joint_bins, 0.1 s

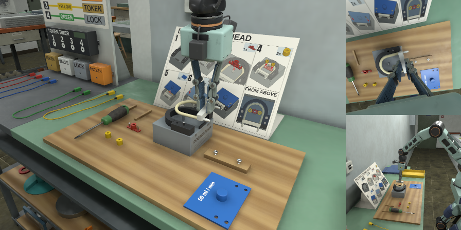R joints -6 38 -27 97 27 45 142, 565 -122 941, 12 1 -99, 8 -100 0, 13. Torso joints 376. Base. Camera 65 -375 1191, 73 51 -45, 57 -82 0

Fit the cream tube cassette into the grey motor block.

126 128 127 129 127 128 132 14 128 128 128 128
